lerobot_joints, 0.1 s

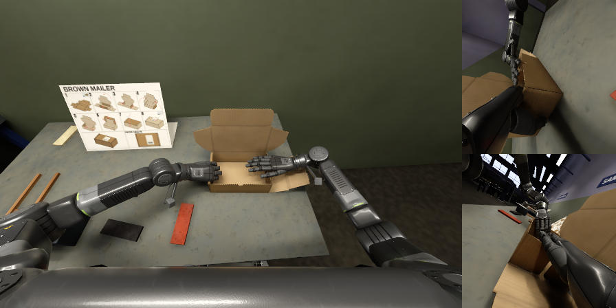R joints 21 33 -23 80 103 -78 -80, 396 -150 12, -9 48 -87, 8 87 48, 29, tips 54 104 75, 27 143 97, 4 153 102, -17 145 97, -39 123 85. L joints 35 50 -65 113 61 -32 -52, 401 89 25, 50 -14 -85, 8 99 -12, 12, tips 17 -40 124, 21 -65 124, 4 -69 124, -12 -67 122, -27 -69 110. Torso joints 314. Base. Head 0 52. Camera 78 0 617, 59 0 -80, 0 -100 0
{"right_j1.pos": 20.6, "right_j2.pos": 33.3, "right_j3.pos": -23.5, "right_j4.pos": 80.5, "right_j5.pos": 103.4, "right_j6.pos": -78.2, "right_j7.pos": -79.7, "right_grip.pos": 30, "right_thumb_x.pos": 54.3, "right_thumb_y.pos": 104.0, "right_thumb_z.pos": 74.5, "right_index_x.pos": 27.1, "right_index_y.pos": 143.1, "right_index_z.pos": 96.9, "right_middle_x.pos": 4.1, "right_middle_y.pos": 153.2, "right_middle_z.pos": 101.7, "right_ring_x.pos": -17.5, "right_ring_y.pos": 144.6, "right_ring_z.pos": 97.2, "right_little_x.pos": -39.0, "right_little_y.pos": 123.1, "right_little_z.pos": 85.3, "left_j1.pos": 35.0, "left_j2.pos": 50.1, "left_j3.pos": -64.8, "left_j4.pos": 112.9, "left_j5.pos": 60.7, "left_j6.pos": -31.8, "left_j7.pos": -52.3, "left_grip.pos": 12, "left_thumb_x.pos": 17.1, "left_thumb_y.pos": -40.1, "left_thumb_z.pos": 124.4, "left_index_x.pos": 21.1, "left_index_y.pos": -65.0, "left_index_z.pos": 124.1, "left_middle_x.pos": 4.1, "left_middle_y.pos": -69.0, "left_middle_z.pos": 123.6, "left_ring_x.pos": -12.3, "left_ring_y.pos": -66.6, "left_ring_z.pos": 121.6, "left_little_x.pos": -27.4, "left_little_y.pos": -69.3, "left_little_z.pos": 109.5, "t1.pos": 314.1, "forward.pos": 0.0, "left.pos": 0.0, "turn_left.pos": 0.0, "pan.pos": 0.0, "tilt.pos": 52.0}

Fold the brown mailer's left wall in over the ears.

{"right_j1.pos": 20.6, "right_j2.pos": 33.0, "right_j3.pos": -23.9, "right_j4.pos": 79.3, "right_j5.pos": 103.2, "right_j6.pos": -78.5, "right_j7.pos": -79.5, "right_grip.pos": 31, "right_thumb_x.pos": 55.9, "right_thumb_y.pos": 103.2, "right_thumb_z.pos": 75.4, "right_index_x.pos": 27.1, "right_index_y.pos": 143.1, "right_index_z.pos": 96.9, "right_middle_x.pos": 4.1, "right_middle_y.pos": 153.2, "right_middle_z.pos": 101.7, "right_ring_x.pos": -17.2, "right_ring_y.pos": 145.2, "right_ring_z.pos": 97.0, "right_little_x.pos": -39.3, "right_little_y.pos": 120.7, "right_little_z.pos": 87.6, "left_j1.pos": 39.9, "left_j2.pos": 49.3, "left_j3.pos": -64.4, "left_j4.pos": 113.9, "left_j5.pos": 66.6, "left_j6.pos": -39.8, "left_j7.pos": -49.0, "left_grip.pos": 24, "left_thumb_x.pos": 17.1, "left_thumb_y.pos": -31.1, "left_thumb_z.pos": 124.4, "left_index_x.pos": 21.1, "left_index_y.pos": -72.0, "left_index_z.pos": 125.1, "left_middle_x.pos": 4.1, "left_middle_y.pos": -75.0, "left_middle_z.pos": 124.6, "left_ring_x.pos": -12.3, "left_ring_y.pos": -72.5, "left_ring_z.pos": 121.6, "left_little_x.pos": -27.4, "left_little_y.pos": -75.3, "left_little_z.pos": 109.5, "t1.pos": 314.1, "forward.pos": 0.1, "left.pos": 0.1, "turn_left.pos": 0.0, "pan.pos": -0.1, "tilt.pos": 51.9}
